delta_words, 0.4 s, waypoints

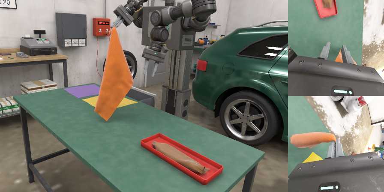R -169 34 1316, -54 67 -51, -69 -70 -19, 3. L 38 254 1160, -22 95 -21, -93 -27 -26, 37. Base. Camera 1389, 2 31 95, 100 -5 0

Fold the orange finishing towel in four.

R left 16 up 1 near 6 tipnear 7 cw 8 tipright 6 open 3 L left 8 down 6 near 7 tipnear 10 cw 13 tipleft 4 open 4 B500500500
